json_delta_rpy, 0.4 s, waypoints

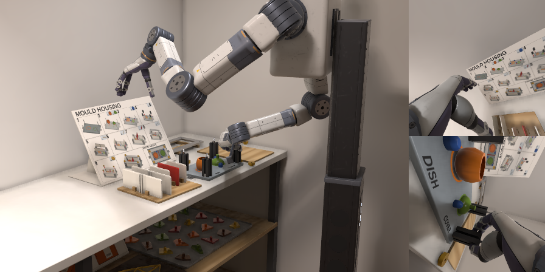R 357 -298 73, -19 -83 -52, 97 -22 1, 22, tips 14 28 124, 23 65 125, 6 65 126, -10 43 56, -22 42 50. L 624 37 341, 0 0 -100, -100 0 0, 96, tips 15 12 123, 21 -106 124, 4 -106 125, -13 -107 122, -28 -104 102. Base. Camera -283 1721 666, 35 -90 -25, -93 -36 0

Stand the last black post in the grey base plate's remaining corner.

{"right": {"position": {"x": 0.0, "y": 0.0, "z": -3.0}, "rotation": {"roll": 0.1, "pitch": 0.0, "yaw": 0.0}, "grip": 0.07, "thumb": {"thumb_x": 0.9, "thumb_y": 10.5, "thumb_z": -2.5}, "index": {"index_x": -0.5, "index_y": -6.1, "index_z": -2.0}, "middle": {"middle_x": 0.0, "middle_y": -6.0, "middle_z": -2.0}, "ring": {"ring_x": -0.5, "ring_y": -0.5, "ring_z": 0.2}, "little": {"little_x": 0.8, "little_y": -0.9, "little_z": 0.8}}, "left": {"position": {"x": 0.2, "y": 0.1, "z": 0.1}}, "base": {"forward": -0.1, "left": -0.1, "turn_left": 0.0}}
